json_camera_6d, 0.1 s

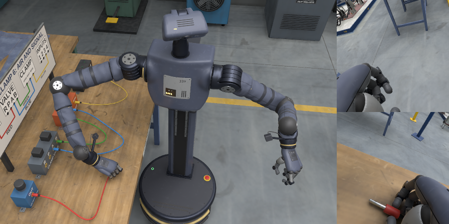R -270 289 1632, 7 52 85, 96 20 -20, 6, tips 18 31 106, 18 62 108, 6 43 74, -10 40 66, -21 39 60. L 451 269 1342, -22 75 62, -40 -65 65, 14, tips 17 -26 106, 17 -68 108, 6 -44 74, -10 -40 66, -22 -39 59. Base. Camera 1366, 0 -70 -72
{"right": {"position": [-0.270, 0.289, 1.632], "rotation": [0.280, -0.832, 0.478, 0.957, 0.204, -0.205], "gripper": 0.006, "thumb": [0.018, 0.031, 0.106], "index": [0.018, 0.062, 0.108], "middle": [0.006, 0.043, 0.074], "ring": [-0.010, 0.040, 0.066], "little": [-0.021, 0.039, 0.060]}, "left": {"position": [0.451, 0.269, 1.342], "rotation": [-0.891, 0.108, -0.442, -0.399, -0.651, 0.645], "gripper": 0.014, "thumb": [0.017, -0.026, 0.106], "index": [0.017, -0.068, 0.108], "middle": [0.006, -0.044, 0.074], "ring": [-0.010, -0.040, 0.066], "little": [-0.022, -0.039, 0.059]}, "base": [0.000, 0.000, 0.000]}

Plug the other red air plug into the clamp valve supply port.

{"right": {"position": [-0.270, 0.290, 1.634], "rotation": [0.279, -0.833, 0.478, 0.958, 0.203, -0.204], "gripper": 0.002, "thumb": [0.018, 0.034, 0.106], "index": [0.019, 0.057, 0.108], "middle": [0.006, 0.043, 0.075], "ring": [-0.010, 0.040, 0.066], "little": [-0.021, 0.039, 0.059]}, "left": {"position": [0.451, 0.269, 1.342], "rotation": [-0.890, 0.108, -0.442, -0.399, -0.652, 0.645], "gripper": 0.015, "thumb": [0.017, -0.026, 0.106], "index": [0.017, -0.068, 0.108], "middle": [0.006, -0.044, 0.074], "ring": [-0.010, -0.040, 0.066], "little": [-0.022, -0.039, 0.059]}, "base": [0.000, 0.000, 0.000]}
